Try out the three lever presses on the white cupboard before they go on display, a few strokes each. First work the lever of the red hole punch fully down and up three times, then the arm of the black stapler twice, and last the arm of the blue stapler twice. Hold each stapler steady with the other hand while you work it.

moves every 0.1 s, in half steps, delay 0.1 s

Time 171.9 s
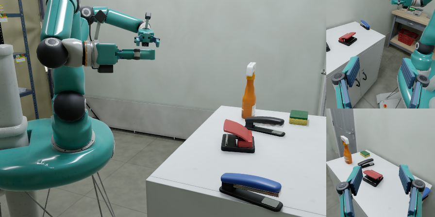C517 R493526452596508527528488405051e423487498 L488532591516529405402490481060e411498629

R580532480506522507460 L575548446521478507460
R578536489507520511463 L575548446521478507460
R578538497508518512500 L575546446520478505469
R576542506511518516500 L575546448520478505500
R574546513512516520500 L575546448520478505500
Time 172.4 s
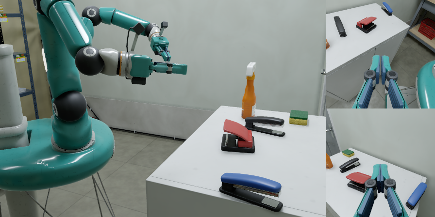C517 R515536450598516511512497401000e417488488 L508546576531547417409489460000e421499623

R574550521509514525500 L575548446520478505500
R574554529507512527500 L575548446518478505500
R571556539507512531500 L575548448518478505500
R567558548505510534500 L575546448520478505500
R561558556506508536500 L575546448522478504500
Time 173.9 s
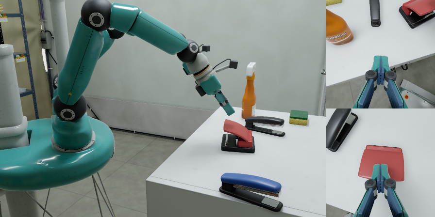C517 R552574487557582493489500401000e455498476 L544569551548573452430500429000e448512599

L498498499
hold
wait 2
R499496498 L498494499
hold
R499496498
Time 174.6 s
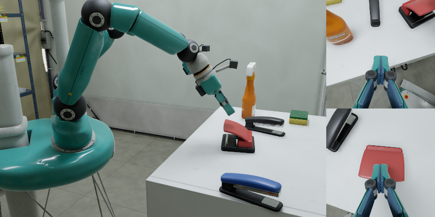C517 R552574487557582494489500401000e454498476 L544569551548573452430500429000e448512598

R498496499
hold
R498502501 L498498501
R500518500
R499536498501500502500
R494546500
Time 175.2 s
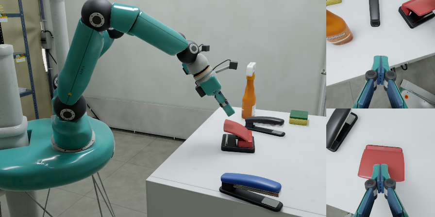C517 R552577487557582494489500401000e456499476 L543569551548573452430500429000e448512599

R488546501
R488534501
R492528502
R496526501
R498524501
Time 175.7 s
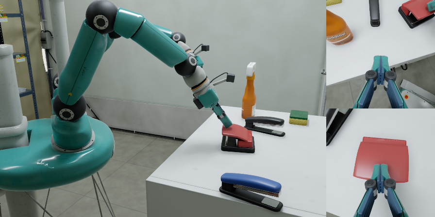C517 R550586487558582494489500401000e458500476 L543569551548573452430500429000e448512599

R500522500
R501520498
hold
hold
R504502499
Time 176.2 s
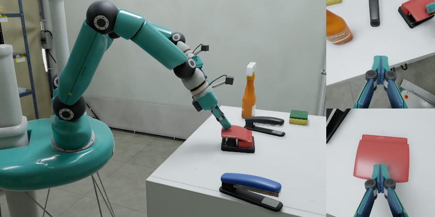C517 R550587487558581494489500401000e459500476 L543569551549573452430500429000e448512599

R506484498
R509468495
R512462497
R506470498
R500486500
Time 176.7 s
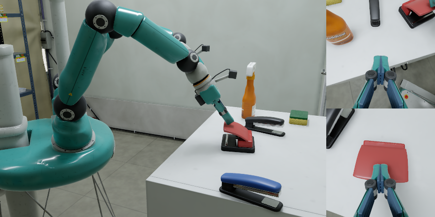C517 R552580487557582494489500401000e457499476 L544569551548573452430500429000e448512599

R494516500
R488538501
R490536501
R494528502
R498526501
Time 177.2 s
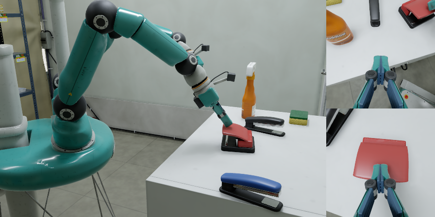C517 R550585487557582494489500401000e458500476 L543569551549573452430500429000e448512599

R500526500
R502522499
hold
R504504499
R506486498
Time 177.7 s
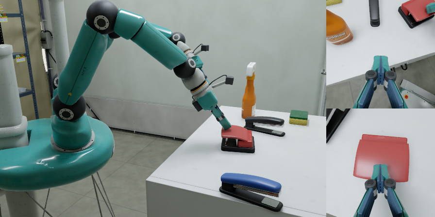C517 R550587487558582494489500401000e458500476 L543569551549573452430500429000e448512599

R512466497
R512460497
R506472498
hold
R494516500
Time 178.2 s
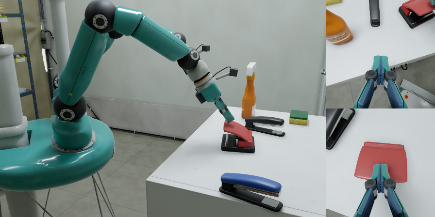C517 R552580487556582494489500401000e457499476 L543569551548573452430500429000e448512599

R488538501
R490536503
R494528502
R498526501
R500526500
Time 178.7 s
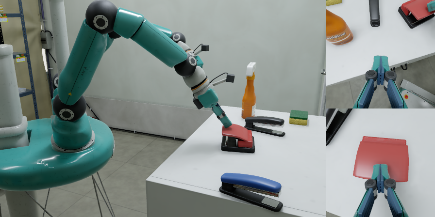C517 R550586487557582494489500401000e458500476 L543569551549573452430500429000e448512599

R502522499
hold
R504504499
R506484498
R512464497
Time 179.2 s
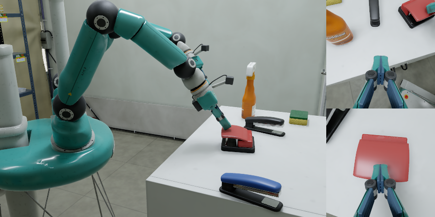C517 R550586487557582494489500401000e458499476 L543569551548573452430500429000e448512599

R512454497
R506452498
R502456499
R500472500
hold
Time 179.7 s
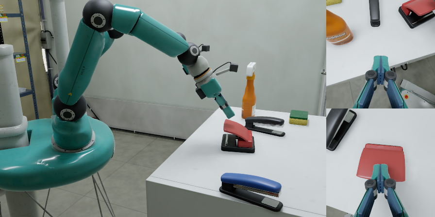C517 R552575487557582494489500401000e455498476 L543569551548573452430500429000e448512599

hold
hold
R512484513499506496540 L486494518
R529470529498516492540 L473490536
R544466548495524491540 L459486557
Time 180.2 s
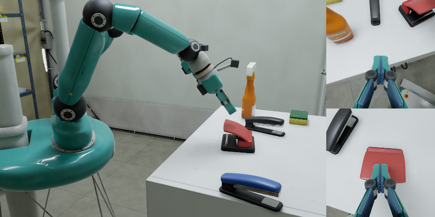C517 R555572490558581490484500401005e457498478 L541568555548573452430500429000e445509601

R556472559495528489540 L453488565
R564486566494530487540 L461488554
R566500567494532487531 L471492539
R566518567496532486500 L485494521
R561530564496530486500
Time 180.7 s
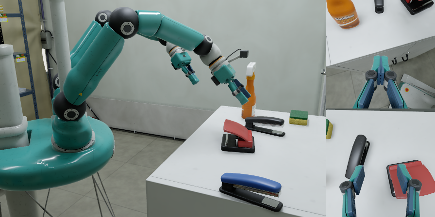C517 R572570507560573469456498410062e475507495 L532566567549573452430500429000e436504610

R556542559495528489500
R550548553495524489500
R535544538497518490500
R521532523498514494500
R509514510
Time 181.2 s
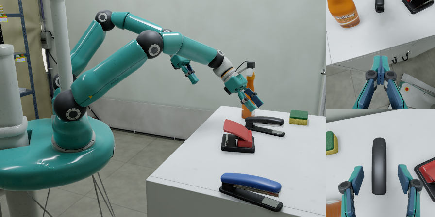C517 R584582520558567454438500421062e489525512 L532566567548573452430500429000e436504610

hold
R499498498499500498500
R498498499
hold
R500500500
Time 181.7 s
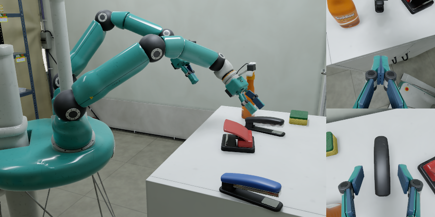C517 R585583520558567453438500422062e490526513 L532566567548573452430500429000e436504609

R501516498
R504536493
R506550492
R507552494
R503544497
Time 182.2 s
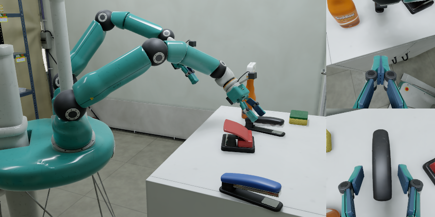C517 R586593519558567453438500422062e493531513 L532566567548573452430500429000e436504610

R501534496
R501522496
R499510498
hold
R498498501
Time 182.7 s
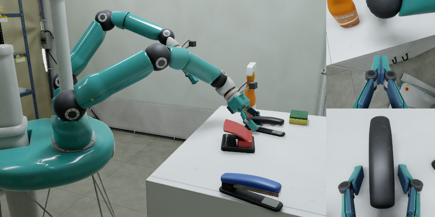C517 R587599518558567453438500422062e494533513 L532566567548573452430500429000e436504609

R500498500500500500460
R500498500500500500460
R498496501500500500460
R498496501500500500460
R498496501500500500460
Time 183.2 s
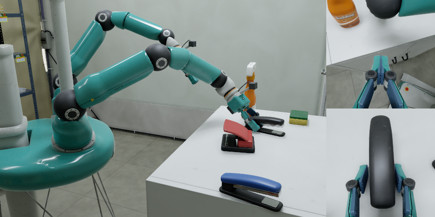C517 R587599518558567453438500422038e494534513 L532566567548573452430500429000e436504610

R500498500502500499490
R500496500502500499490
R498486501500500500490
R498474501
R499462498
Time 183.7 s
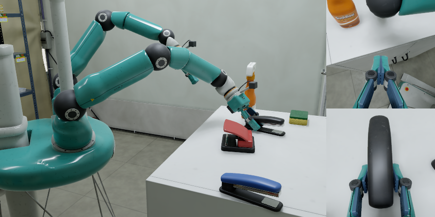C517 R587597519558567454437500422037e494533513 L532566567548573452430500429000e436504610

R498458499
R498472501
hold
hold
hold
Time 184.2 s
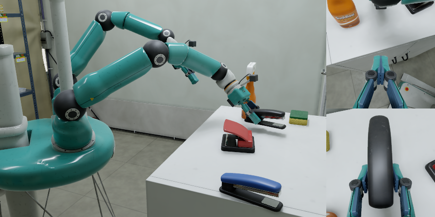C517 R587592519558567454437500422037e493531513 L532566567548573452430500429000e436504610

R489492499499492498500
R478488502499484498500
R468486505500480500500
R462488506501474502500
R458490507500470500500
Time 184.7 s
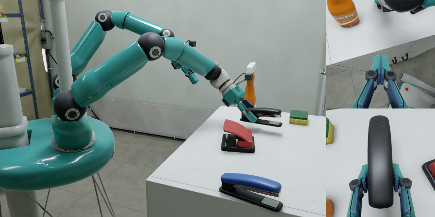C517 R581591520565567463451500413037e488521507 L532566567548573452430500429000e436504609

R456492506500468500500
R452494507500466500500
R452494507500466500500
R453496509501466502500
R453498509501466502500
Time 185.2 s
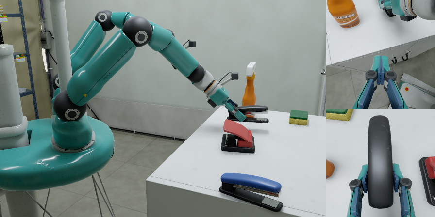C517 R568590522573567485481500402037e478510497 L532566567548573452430500429000e436504610

R452498507500466500500
R452498507500464500500
R451500509500464500500
R453502509502466499500 L501498498
R453504509500466500500 L512506482
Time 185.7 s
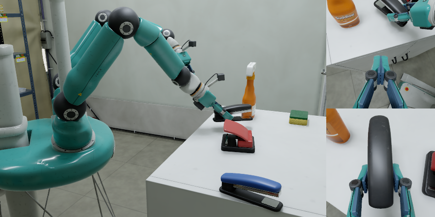C517 R555591524574567511514500401037e469503488 L532566567548573452430500429000e436504609

R454504506500466500500 L525512462
R458506505500470500500 L537518444
R462508506500472500500 L545524436
R465508508500474500500 L549526431499500498500
R466510505500476500500 L549526431
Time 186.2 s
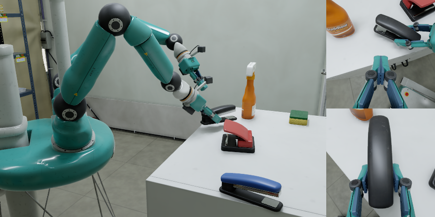C517 R544594526568567531541500409037e464502482 L543572552548573452430500429000e448512600

R470514504499480498500 L548524431
R474518505500482500500 L544522434
R485518504500488500500 L534518449
R494512502 L522512467
R496504501 L510502485
